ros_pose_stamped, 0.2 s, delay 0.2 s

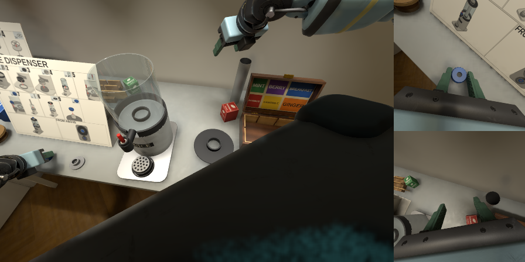R 535 -351 280, 58 -6 -81, -12 -99 -1, 65. L 631 348 21, 64 -5 -77, -8 -100 0, 35. Base. Camera 155 -34 543, 49 -27 -83, -48 -88 0
right_pose: {position: {x: 0.5355, y: -0.3505, z: 0.2802}, orientation: {x: 0.950, y: -0.056, z: 0.308, w: 0.014}}
right_gripper: {position: 0.0649}
left_pose: {position: {x: 0.6313, y: 0.3479, z: 0.0207}, orientation: {x: 0.940, y: -0.037, z: 0.338, w: 0.015}}
left_gripper: {position: 0.0351}
base: {forward: 0.0000, left: 0.0000, turn_left: 0.000}

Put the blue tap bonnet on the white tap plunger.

right_pose: {position: {x: 0.5355, y: -0.3504, z: 0.2802}, orientation: {x: 0.950, y: -0.056, z: 0.308, w: 0.014}}
left_pose: {position: {x: 0.6174, y: 0.3282, z: 0.0759}, orientation: {x: 0.941, y: -0.034, z: 0.336, w: 0.011}}
left_gripper: {position: 0.0291}
base: {forward: 0.0000, left: 0.0001, turn_left: 0.000}
